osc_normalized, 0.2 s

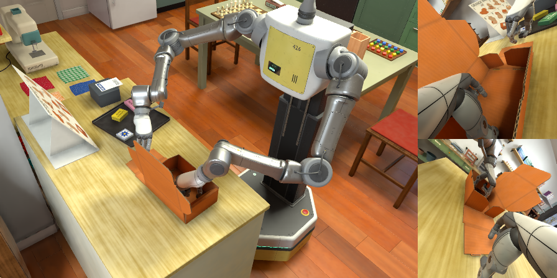R 647 -258 28, 19 6 -98, 49 86 14, 27, tips 15 21 122, 17 80 123, 7 47 80, -11 44 71. L 666 33 18, -4 -5 -100, -76 65 0, 47, tips 12 -9 134, 16 -97 136, 7 -47 79, -11 -44 69. Camera 1231 710 1096, -52 -53 -67, -74 68 4

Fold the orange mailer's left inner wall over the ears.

[-0.012, 0.008, -0.056, 0.000, 0.000, 0.000, 0.49, 0.000, 0.000, 0.000, 0.000, 0.000, 0.000, 0.000, 0.000, 0.000, 0.000, 0.000, 0.000, 0.000, -0.001, 0.000, 0.000, 0.000, 0.000, -0.09, 0.000, 0.000, 0.000, 0.000, 0.000, 0.000, 0.000, 0.000, 0.000, 0.000, 0.000, 0.000]
